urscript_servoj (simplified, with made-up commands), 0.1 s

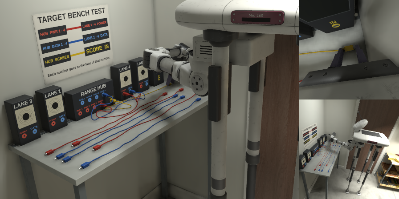R joints 12 94 98 72 -70 -81 -86, 756 -467 872, 44 -2 -90, -1 -100 1, 38. Torso joints 610. Base. Camera -333 999 1450, 61 -71 -35, -77 -63 -7
servoj([0.2178, 1.6338, 1.7091, 1.2494, -1.2215, -1.4065, -1.5087])
rq_move(168)
set_torso([0.610])
set_base([0.000, 0.000, 0.0000])

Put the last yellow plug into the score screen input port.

servoj([0.2090, 1.6493, 1.7010, 1.2641, -1.2264, -1.4072, -1.4469])
